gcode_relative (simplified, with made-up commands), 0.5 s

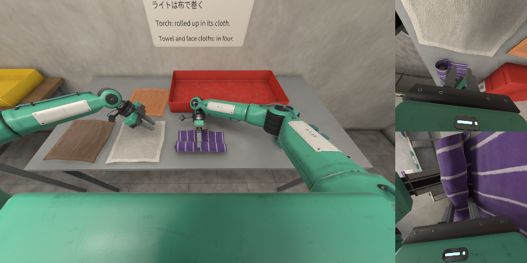R 455 -7 34, -85 -1 -53, 53 0 -85, 32. L 521 225 111, 1 -53 -85, 100 1 0, 24. Base. Head 0 55. Camera 128 2 626, 57 0 -82, 0 -100 0

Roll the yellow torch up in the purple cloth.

T1 G91 G1 X0.0 Y0.0 Z0.0 A0.0 B0.0 C0.0 S47.0
